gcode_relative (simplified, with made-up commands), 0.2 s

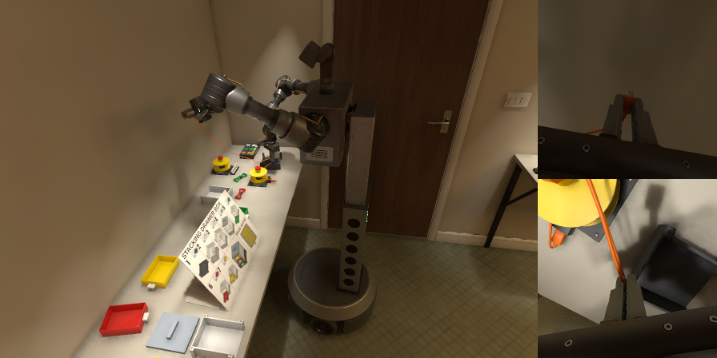R 436 -277 89, 1 1 -100, 81 -59 0, 2. L 686 163 552, 94 -1 -33, 33 -5 94, 13. Base. Camera -185 1339 1068, 32 -78 -54, -94 -33 -8

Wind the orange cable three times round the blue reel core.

T1 G91 G1 X-33.9 Y33.8 Z-1.5 A0.0 B0.0 C0.0 S0.0
T2 G91 G1 X-1.7 Y10.3 Z-0.9 A0.0 B1.3 C-0.4 S0.1
